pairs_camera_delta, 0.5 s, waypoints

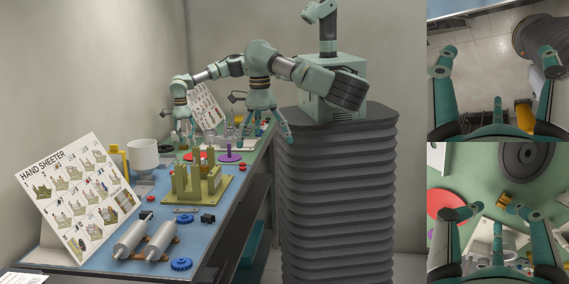R -136 -27 2267, 8 96 27, 28 -28 92, 41, tips 0 -36 146, 21 13 147, -22 12 147. L 143 -12 1430, 7 96 28, -8 -27 96, 142, tips 0 82 147, 71 -41 147, -71 -41 147. Base. Camera 669, -7 -96 -28

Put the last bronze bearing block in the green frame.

R: position x=-6 y=+16 z=+30 rotation rx=+0.5 ry=+0.4 rz=+0.3 grip=-1 thumb thumb_x=+0 thumb_y=+0 thumb_z=+0 index index_x=+0 index_y=+1 index_z=+0 middle middle_x=+0 middle_y=+0 middle_z=+0 | L: position x=+0 y=+0 z=+0 rotation rx=+0.1 ry=+0.0 rz=+0.0 | base forward=+0 left=+0 turn_left=+0.0
